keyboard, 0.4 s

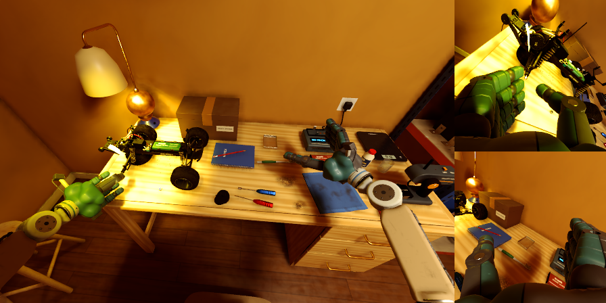R 313 472 502, -40 13 91, 86 -28 42, 156, tips 0 -96 181, 43 93 184, 14 93 184, -14 93 184, -43 93 184. L -449 611 435, 20 44 88, 79 -60 12, 24, tips 0 26 180, 43 -24 184, 14 -24 184, -14 -24 184, -43 -24 184. Camera 695, 0 71 70, 100 0 0

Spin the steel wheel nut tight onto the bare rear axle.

L> d3 i2 e3 j15
